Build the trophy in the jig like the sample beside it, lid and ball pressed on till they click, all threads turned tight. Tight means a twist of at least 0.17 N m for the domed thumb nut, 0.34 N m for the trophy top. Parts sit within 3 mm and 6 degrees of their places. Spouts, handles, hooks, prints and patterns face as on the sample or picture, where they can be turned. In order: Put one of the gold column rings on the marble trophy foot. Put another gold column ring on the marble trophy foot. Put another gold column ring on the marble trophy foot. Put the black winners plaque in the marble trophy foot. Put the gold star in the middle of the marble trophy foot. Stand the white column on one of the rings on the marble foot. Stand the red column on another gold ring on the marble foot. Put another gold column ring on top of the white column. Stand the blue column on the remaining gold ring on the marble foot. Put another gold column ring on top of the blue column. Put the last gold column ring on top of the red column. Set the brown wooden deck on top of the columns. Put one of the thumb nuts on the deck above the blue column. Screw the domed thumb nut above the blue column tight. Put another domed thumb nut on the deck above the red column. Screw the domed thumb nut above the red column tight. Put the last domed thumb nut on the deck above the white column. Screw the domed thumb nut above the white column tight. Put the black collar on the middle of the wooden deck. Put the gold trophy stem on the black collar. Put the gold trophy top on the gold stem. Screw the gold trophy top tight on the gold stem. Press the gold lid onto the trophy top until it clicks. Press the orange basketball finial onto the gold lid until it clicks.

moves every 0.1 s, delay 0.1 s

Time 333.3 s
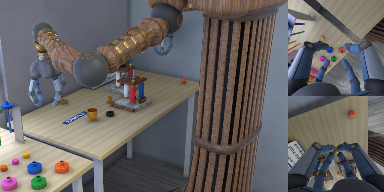C522 R532668842500600501508501400018t500481678i519500678m501519678r481500678e632580819 L407657612500600500563500578069t500545679i544500679m500456679r456500679e466596526

R470500456500470500500e475500506
R470499456500470500500e472498506
R471499456499470500500e470501505
R471499456499470500500e468500505
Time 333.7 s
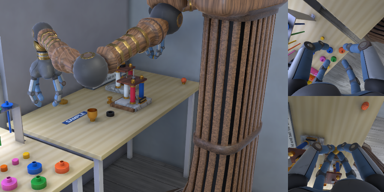C522 R519668823500600501552501414018t500481678i519500678m501519678r481500678e620580821 L407657612500600500563500578069t500545679i544500679m500456679r456500679e466596526

R471500456499470501500e466499504
R471500456499470501500
R471498457500470500500
R471500456500470500500
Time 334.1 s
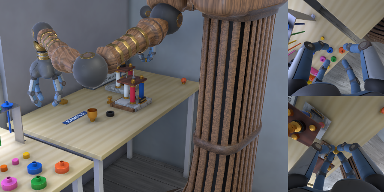C522 R506668803500600500585500447018t500481678i519500678m501519678r481500678e604580822 L407657612500600500563500578069t500545679i544500679m500456679r456500679e466596526

R470499456499470501500e456500498
R471499457499470501500m498485491r514499492e458499497
R473499459500471500500e457500495
R474499461500473500500e457501493
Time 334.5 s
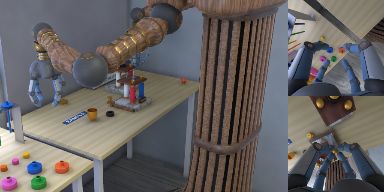C522 R492668784500600500600500490018t500481678i519500678m500519678r481500678e586579821 L407657612500600500563500578069t500545679i544500679m500456679r456500679e466596526

R477500466500477501500e464500493
R482503472499481501500
R488508480499486501500
R492513487500490501500
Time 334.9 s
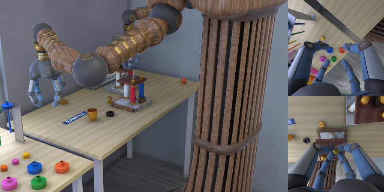C522 R482669770500600500597500523018t500481678i519500678m500519677r481500678e573580818 L407657612500600500563500578069t500545679i544500679m500456679r456500679e466596526

R497515494500495500500
R500514497
R501508500
R502501501500500501500
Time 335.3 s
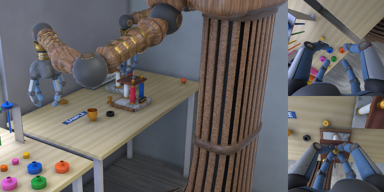C522 R481676767501600500595499530018t500481678i519500678m500519677r481500678e570584817 L407657612500600500563500578069t500545679i544500679m500456679r456500679e466596526

R502499500t500506497i491501495m500490495r509499496
hold
R501499500
Rr509499495
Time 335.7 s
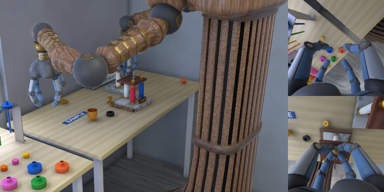C522 R481676767500600500595500530018t500481678i519500678m500519678r480499678e570584817 L407657612500600500563500578069t500545679i544500679m500456679r456500679e466596526

hold
hold
R502500500
R501503501
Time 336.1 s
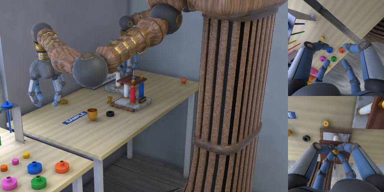C522 R481676767500600500595500530018t500481678i519500678m500519678r480499678e571584817 L407657612500600500563500578069t500545679i544500679m500456679r456500679e466596526

R501505501
R501505501
R501504501
R501505500
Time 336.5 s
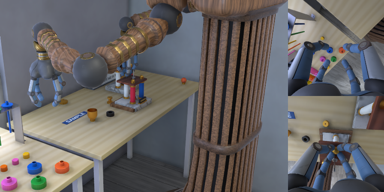C522 R481678768500600500595500530018t500481678i519500678m500519678r480499678e570586817 L407657612500600500563500578069t500545679i544500679m500456679r456500679e466596526

R501505500
R502505500
R502508500t500508496i489501494m500489494r510500495
R502499500t500510495i486501493m499486493r512500494
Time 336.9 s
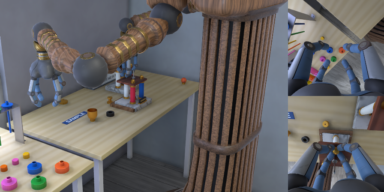C522 R480679768500600500595500530018t500481678i519500678m500519677r481499677e570586816 L407657612500600500563500578069t500545679i544500679m500456679r456500679e466596526

R502498500i485500492r513501493
Rm500486492r514500492
hold
hold
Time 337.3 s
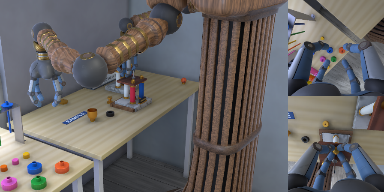C522 R480679768500600500595500530018t500481678i519499678m501519677r481500677e570586816 L407657612500600500563500578069t500545679i544500679m500456679r456500679e466596526

hold
R502497500
R501495501
R501493501i486502492m499486492
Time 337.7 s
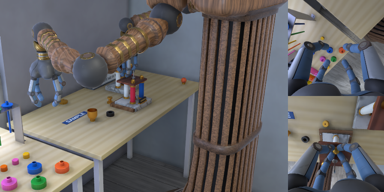C522 R481678768500600500595500530018t500481678i519499678m501519677r481500677e570586817 L407657612500600500563500578069t500545679i544500679m500456679r456500679e466596526

R501493500
hold
Rt500510494i485501492m499485492r515499492
hold
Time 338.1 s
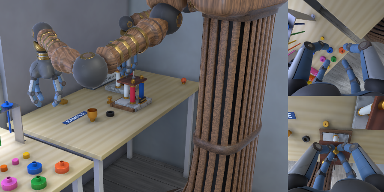C522 R480677768500600500595500530018t500481678i519499678m501519677r481500677e571585817 L407657612500600500563500578069t500545679i544500679m500456679r456500679e466596526

hold
Ri485502492
hold
hold
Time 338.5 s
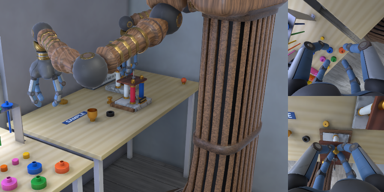C522 R480677768500600500595500530018t500481678i519500678m500519677r481500677e571585817 L407657612500600500563500578069t500545679i544500679m500456679r456500679e466596526

R502500500
R502502500499500500500
R501504500
R501505500
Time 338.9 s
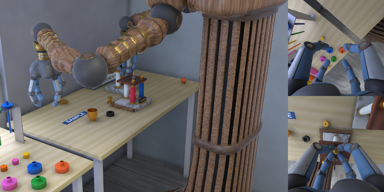C522 R481677768500600500595500530018t500481678i519500678m500519677r481500677e571585817 L407657612500600500563500578069t500545679i544500679m500456679r456500679e466596526

R501505500
R502505500
R502505500
R501499500
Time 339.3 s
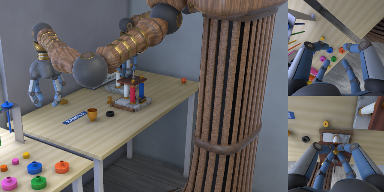C522 R480679768500600499595500530018t500481678i519500678m500519677r481500677e571587816 L407657612500600500563500578069t500545679i544500679m500456679r456500679e466596526

hold
hold
R502500500
hold
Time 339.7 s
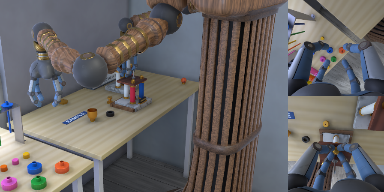C522 R480679768500600499595500530018t500481678i519500678m500519677r481500677e571587816 L407657612500600500563500578069t500545679i544500679m500456679r456500679e466596526

hold
R502497500
R502495501500500499500
R501494501t500509495m499484491r515499491
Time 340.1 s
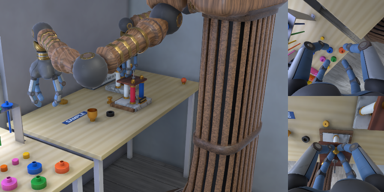C522 R480678768500600499595500530018t500481678i519500678m500519677r481500677e570586816 L407657612500600500563500578069t500545679i544500679m500456679r456500679e466596526

R501494500
hold
R502498500
hold
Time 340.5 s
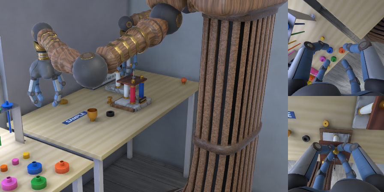C522 R480677768501600499595499530018t500481678i519500678m500519677r481499677e570586816 L407657612500600500563500578069t500545679i544500679m500456679r456500679e466596526

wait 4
R501500500
R502502500
R503504499
R502505499
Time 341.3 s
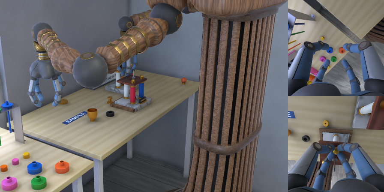C522 R481678768501600499595499530018t500481678i519500678m500519677r481499677e570586816 L407657612500600500563500578069t500545679i544500679m500456679r456500679e466596526

R501505500
R501505500
R502505500
R502505500
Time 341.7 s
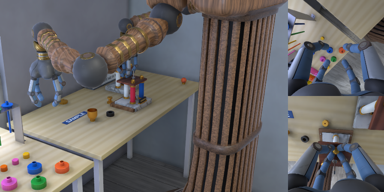C522 R481681768501600499595499530018t500481678i519500678m500519677r481499677e570588816 L407657612500600500563500578069t500545679i544500679m500456679r456500679e466596526

R501504500t500508496i485501492m500483490
hold
R501499500
hold
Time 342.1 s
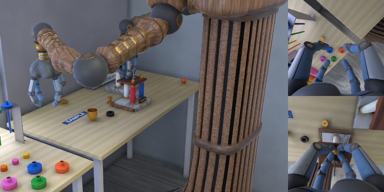C522 R481681768501600499595499530018t500481678i518500677m500519677r481499677e570588816 L407657612500600500563500578069t500545679i544500679m500456679r456500679e466596526

hold
hold
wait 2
R501500500501509501500
R501500500501518501500
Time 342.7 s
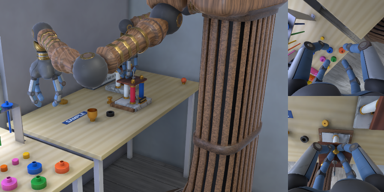C522 R481681768501600499595499530018t500481678i518500677m500519677r481499677e570588816 L407657612500600500563500578069t500545679i544500679m500456679r456500679e466596526

R501499500500526500500
R501499500499530500500
R501500500500528500500e500506499
R501500500500523500500
